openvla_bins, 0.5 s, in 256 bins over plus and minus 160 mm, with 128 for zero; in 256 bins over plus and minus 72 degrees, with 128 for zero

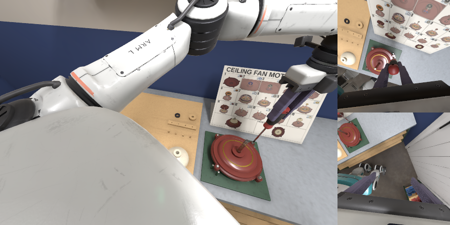R 401 237 -95, 0 70 72, 65 54 -53, 128. L 356 9 407, 0 69 72, 98 -16 14, 31. Base. Head 49 46. Camera 527, 0 -70 -72

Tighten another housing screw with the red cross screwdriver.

128 128 128 128 128 128 255 128 132 132 128 135 136 0 128 128 128 128 128
